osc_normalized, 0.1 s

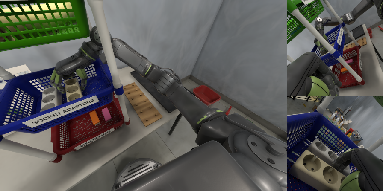R 453 128 269, -3 35 -94, -18 92 35, 43, tips 15 18 125, 24 76 125, 6 76 124, -10 43 56, -22 42 51. L 197 424 341, 15 -27 -95, -48 82 -30, 0, tips 21 -44 80, 17 -48 124, 6 -44 74, -10 -40 66, -22 -39 59. Base. Head -22 48. Camera 94 -27 531, 62 -25 -74, -38 -93 0

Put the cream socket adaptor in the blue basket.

[0.000, 0.001, 0.005, 0.000, 0.000, 0.000, 0.40, -0.004, -0.045, 0.013, 0.009, 0.029, 0.010, -0.003, 0.013, 0.000, 0.000, 0.000, 0.000, 0.000, 0.000, 0.000, 0.000, 0.000, 0.000, 0.000, 0.000, 0.000, 1.00, 0.000, 0.000, 0.000, 0.000, 0.000, 0.000, 0.000, 0.000, 0.000, 0.000, 0.000, 0.000, 0.000, 0.000, 0.000, 0.000, 0.000, 0.000, 0.000, 0.000]
